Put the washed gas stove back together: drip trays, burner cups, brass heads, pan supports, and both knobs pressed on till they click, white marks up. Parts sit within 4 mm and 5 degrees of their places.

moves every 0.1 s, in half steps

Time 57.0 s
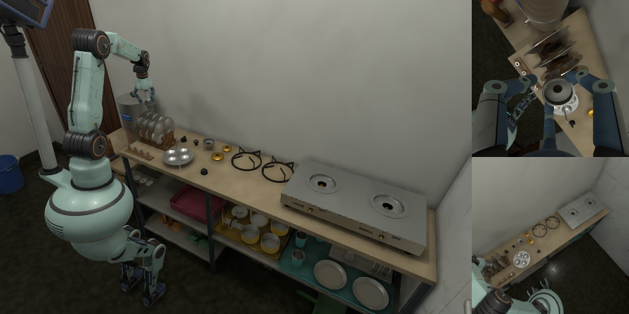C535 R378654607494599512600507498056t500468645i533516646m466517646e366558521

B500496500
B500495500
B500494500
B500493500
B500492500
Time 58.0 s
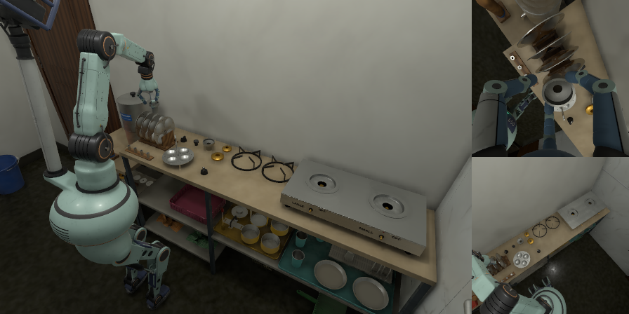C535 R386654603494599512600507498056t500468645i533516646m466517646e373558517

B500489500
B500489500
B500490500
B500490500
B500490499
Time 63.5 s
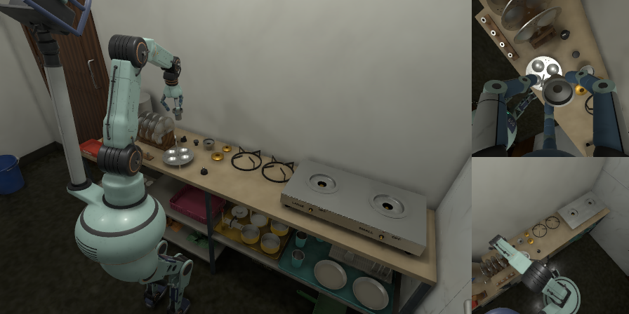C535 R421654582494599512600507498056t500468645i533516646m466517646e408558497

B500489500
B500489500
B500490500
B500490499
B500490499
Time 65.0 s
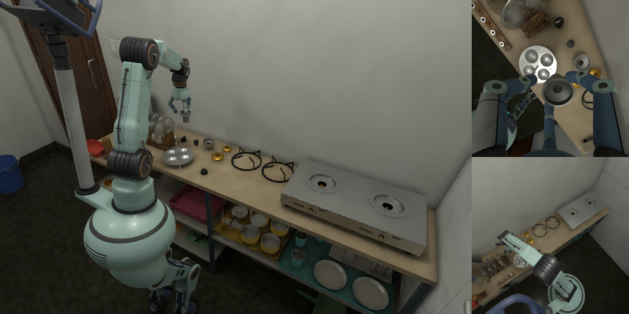C535 R432654576494599512600507497056t500468645i533516646m466517646e419558490

hold
B500499500
B500497500
B499496500
B499495500
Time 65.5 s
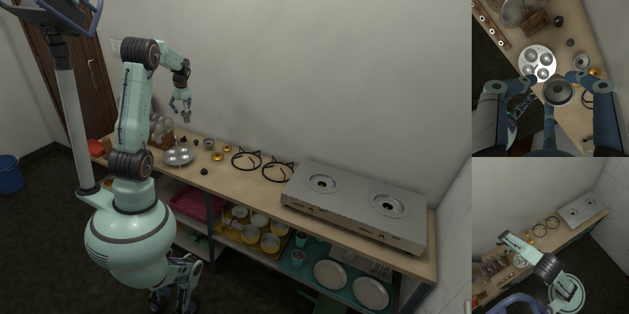C535 R433654575494599512600507497056t500468645i533516646m466517646e420558489

B500494499
B500493499
B500493500
B500492500
B500491500
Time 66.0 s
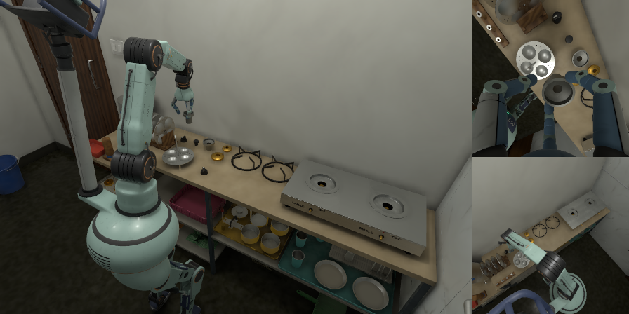C535 R437654573494599512600507497056t500468645i533516646m466517646e423558487

B500490500
B500490500
B500490500
B500490500
B500489500
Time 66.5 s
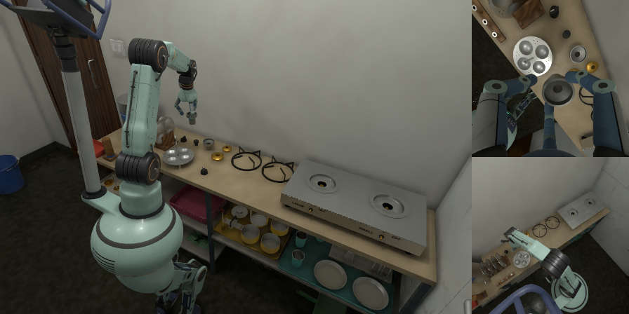C535 R441654570494599512600507497056t500468645i533516646m466517646e428558485

B500489499
B500490499
B500490500
B500491500
B500491500
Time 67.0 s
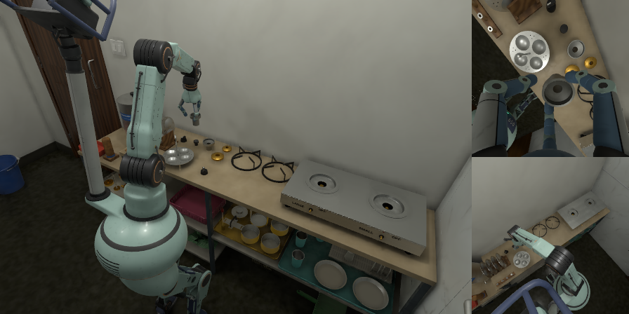C535 R446654567494599512600507497056t500468645i533516646m466517646e432558482

B500492500
B500493500
B500494500
B500494500
B500495500
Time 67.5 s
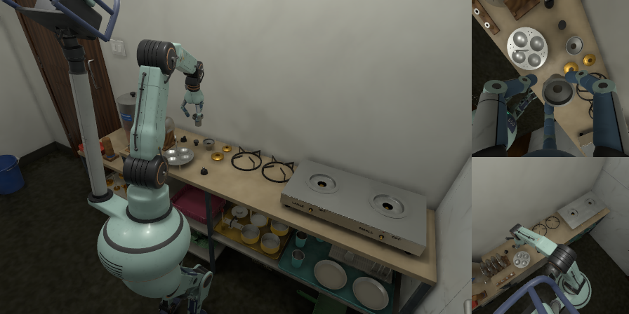C535 R449654565494599512600507497056t500468645i533516646m466517646e436558480

B500497500
B500498500
hold
hold
B500499500
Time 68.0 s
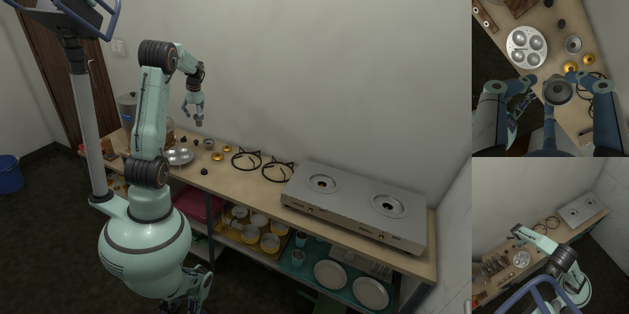C535 R450654565494599512600507497056t500468645i533516646m466517646e437558479

B500497500
B500496500
B500495499
B500494499
B500493500
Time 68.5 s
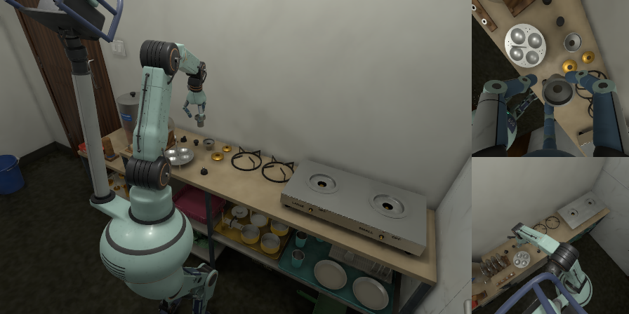C535 R452654564494599512600507497056t500468645i533516646m466517646e439558478

B500492500
B500492500
B500491500
B500490500
B500490500
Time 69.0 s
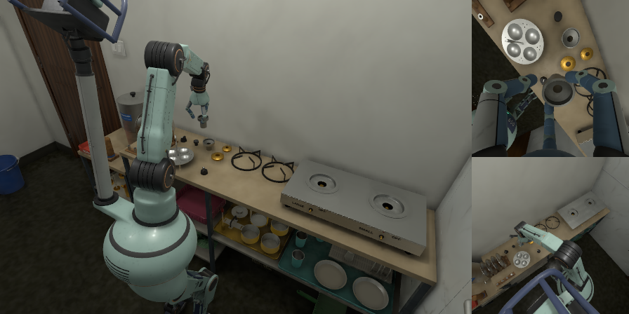C535 R457654561494599512600507497056t500468645i533516646m466517646e443558476

B500490500
B500490500
B500489499
B500489499
B500489500
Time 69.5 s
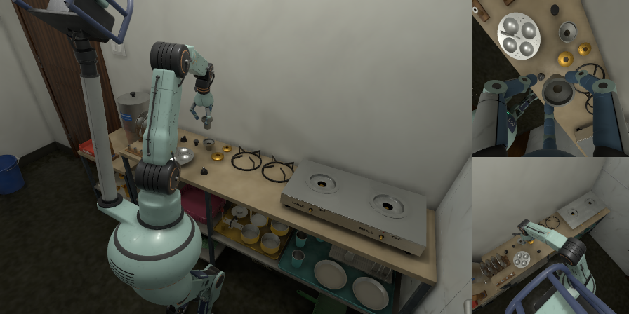C535 R462654558494599512600507497056t500468645i533516646m466517646e448558473

B500490500
B500491500
B500492500
B500492500
B500493500
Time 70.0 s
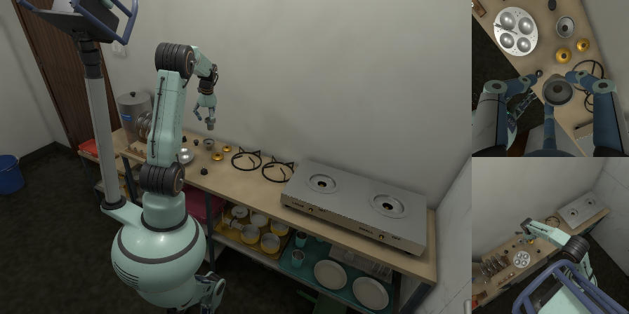C535 R466654556494599512600507497056t500468645i533516646m466517646e452558470

B499493500
B499495500
B500496499
B501497499
hold
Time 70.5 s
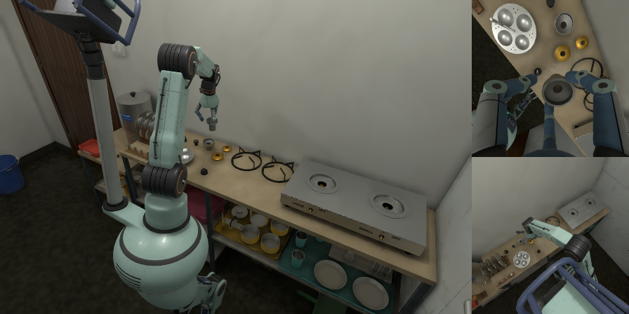C535 R468654554494599512600507497056t500468645i533516646m466517646e454558469

B500499501
hold
B500498500
B500497499
B500496500
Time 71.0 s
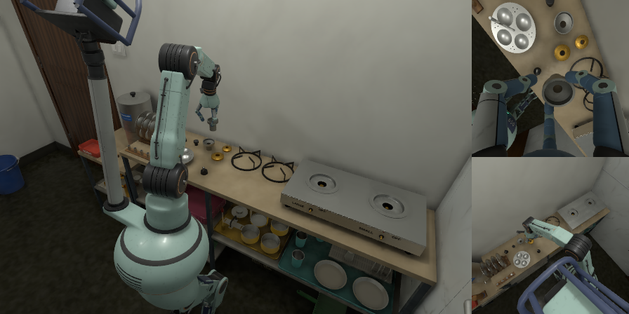C535 R469654554494599512600507497056t500468645i533516646m466517646e455558468

B500495500
B500494500
B500493500
B500492500
B500491500
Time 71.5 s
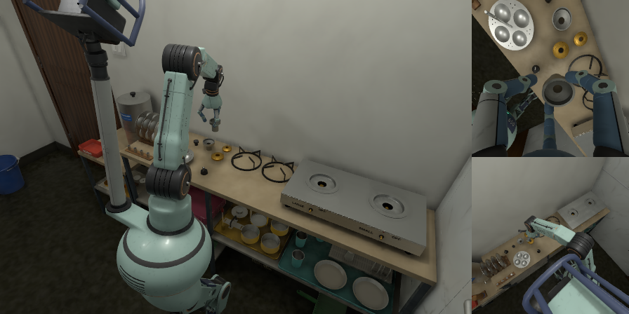C535 R472654552494599512600507497056t500468645i533516646m466517646e458558467

B500490500
B500490499
B500490499
B500490500
B499490500
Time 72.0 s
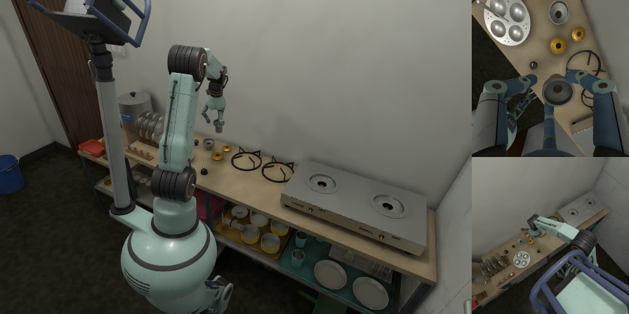C535 R477654549494599512600507497056t500468645i533516646m466517646e463558464

B499489500
B500489500
B500490500
B500491500
B500491500
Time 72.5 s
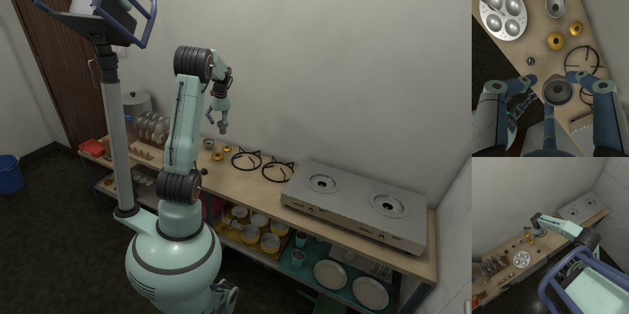C535 R482654546494599512600507497056t500468645i533516646m466517646e467558461

B500492499
B500492499
B500493500
B500494500
B500496500
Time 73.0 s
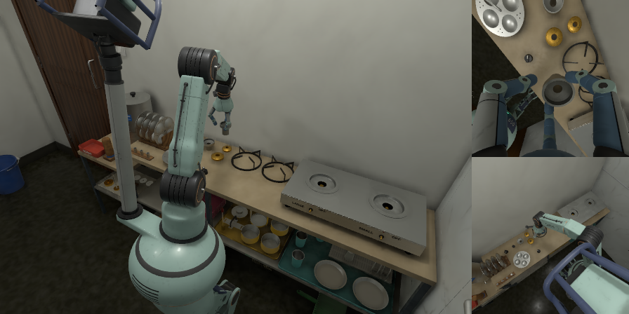C535 R485654544494599512600507496056t500468645i533516646m466517646e471558459

B500497500
B500498500
hold
B500499500
B500498500
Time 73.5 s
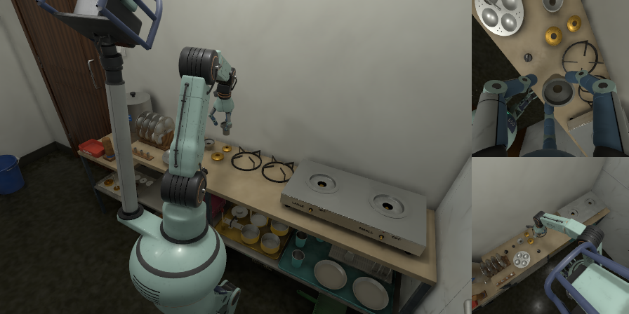C535 R486654544494599512600507496056t500468645i533516646m466517646e472558458

B500497500
B500497500
B500496500
B500494500
B500493500
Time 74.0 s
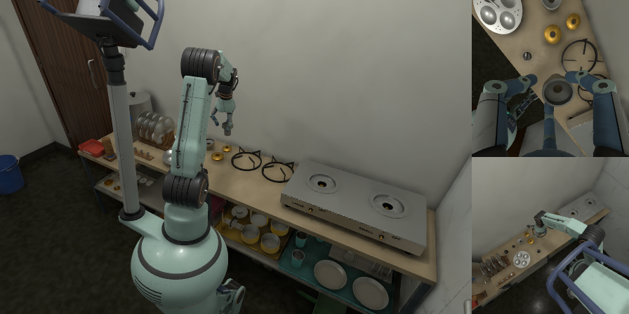C535 R488654542494599512600507496056t500468645i533516646m466517646e473558457

B500492500
B500492500
B500491500
B500490499
B500489499
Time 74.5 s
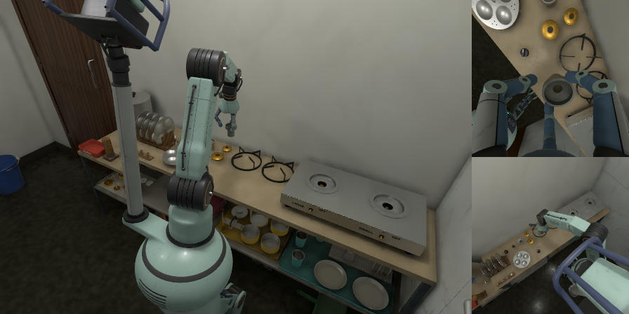C535 R492654540494599512600507496056t500468645i533516646m466517646e477558455

B500490500
B500490500
B500489500
B500489500
B500490500
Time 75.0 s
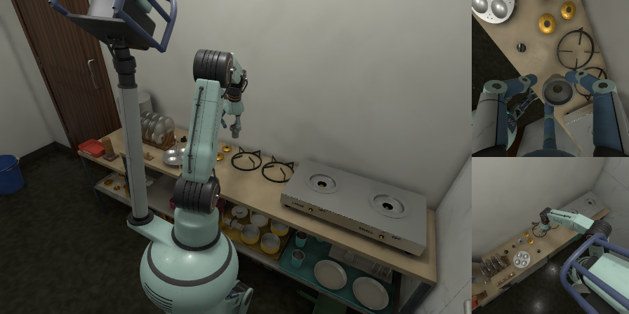C535 R497654537494599512600507496056t500468645i533516646m466517646e482558452

B500491500
B500491500
B500491499
B500492499
B500493500
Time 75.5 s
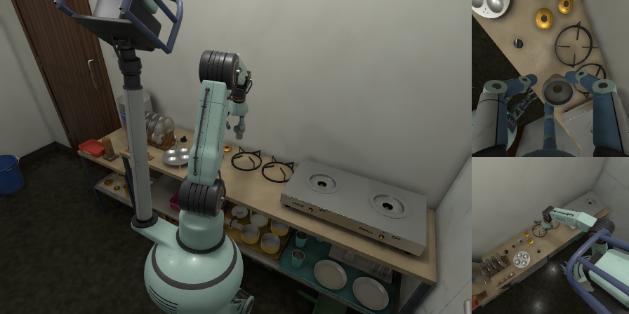C535 R502654534494599512600507496056t500468645i533516646m466517646e487558449

B500494500
B500495500
B500496500
B500497500
hold
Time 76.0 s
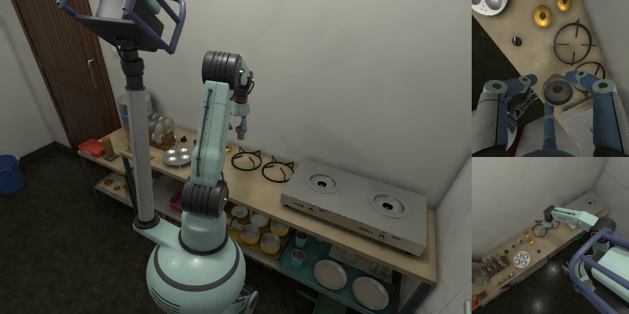C535 R503654533494599512600507496056t500468645i533516646m466517646e489558448

B500498500
B500493500
B500486500
B500482500
B500483499
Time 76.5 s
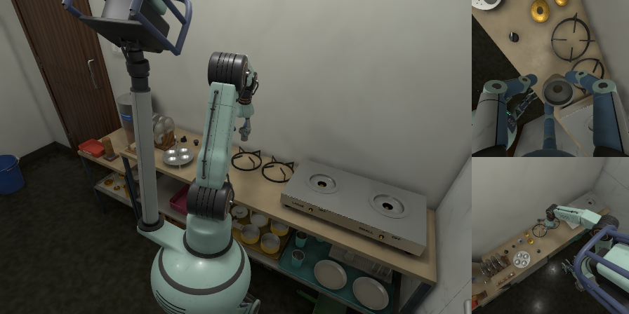C535 R509654530494599512600507496056t500468645i533516646m466517646e493558445

B500490499
B506496500
B519497500
B535495500
B544493500
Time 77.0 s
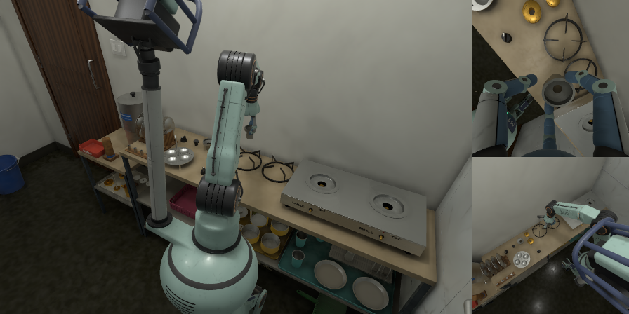C535 R516654537494599512600507496056t500468645i533516646m466517646e501558449

B543493500
B533494500
B516497500
hold
hold
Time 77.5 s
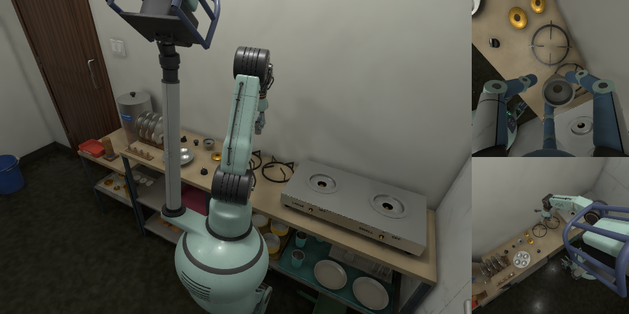C535 R525654546494599512600507496056t500468645i533516646m466517646e510558461

hold
hold
hold
hold
hold
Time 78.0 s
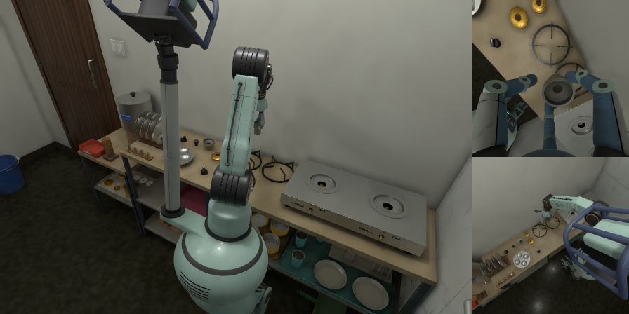C535 R524654545494599512600507496056t500468645i533516646m466517646e510558460

R519502488500506500500
R540506476500512500500
R560508459500518500500
R577512448500522498500
R587514445500526498500
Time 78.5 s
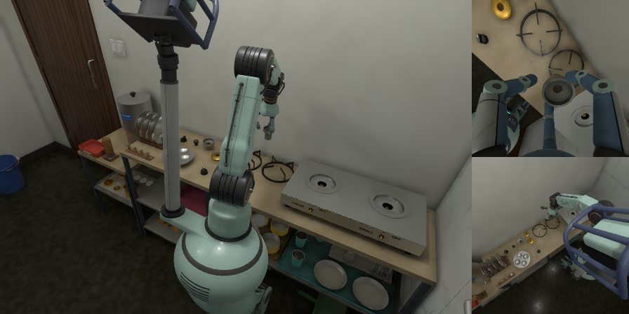C535 R539656536496599513598507481056t500468645i533516646m466517646e512556456

R588512442498528498500
R592512440498528498500
R590514440498528498500
R590514442498528498500
R592514442498528496500
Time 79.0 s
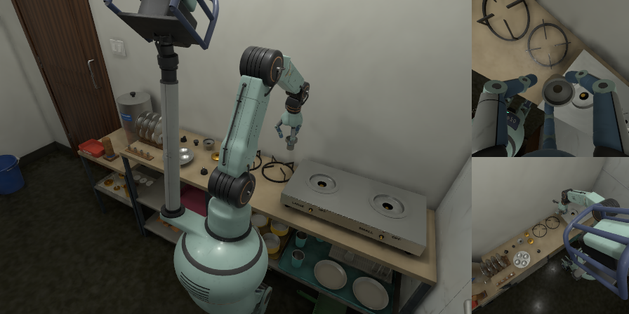C535 R564660520500599512589506456056t500468645i533516646m466517646e517556451

R590514442498528496500
R588514440498528498500
R588514442498528498500
R590514442498526498500
R592514440498526498500
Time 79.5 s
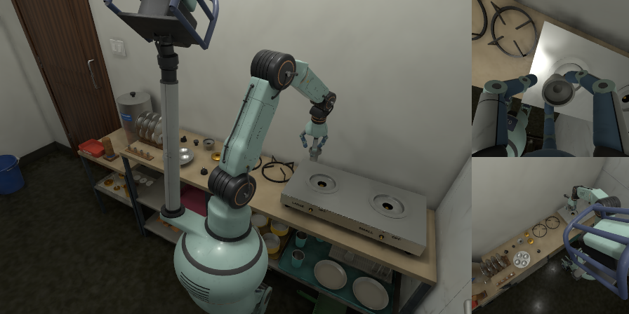C535 R588664504503599511575505434056t500468645i533516646m466517646e526558451

R590512440500526498500
R590514440500526498500
R590514442498524498500
R590512442498522498500
R590512442500522498500
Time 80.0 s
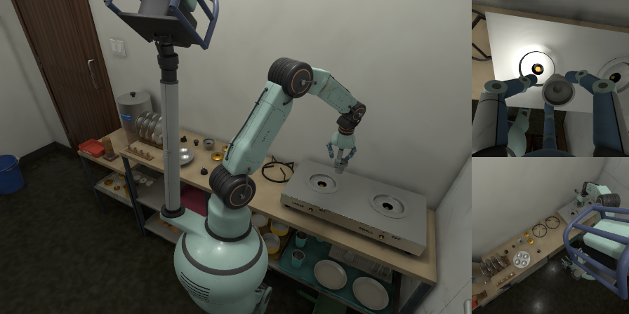C535 R613668487506599509558504419056t500468645i533516646m466517646e538563450

R590514442500522498500
R588514440500520498500
R590514440500520498500
R592516440502520500500
R590518442502518500500
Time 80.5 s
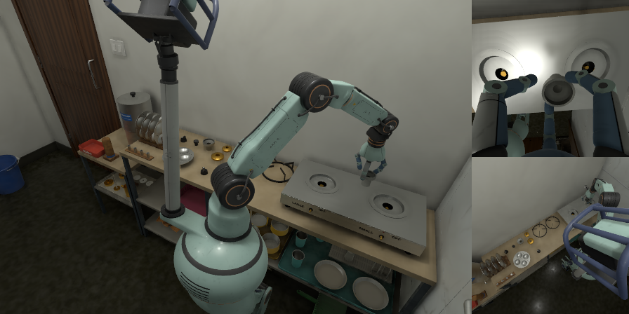C535 R638672471507599509541505409056t500468645i533516646m466517646e554573446

R588520442502516500500
R585528445502514498500
R579538449502512498500
R558550462
R534556478500504500500
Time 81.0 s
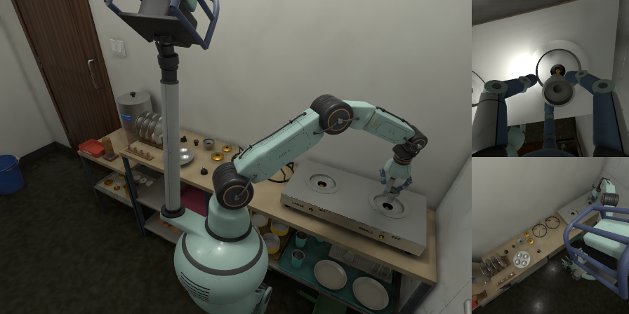C535 R657682458508599510532507406056t500468645i533516646m466517646e571588441

R515548492
R504534498
R498516500500500498500
hold
hold
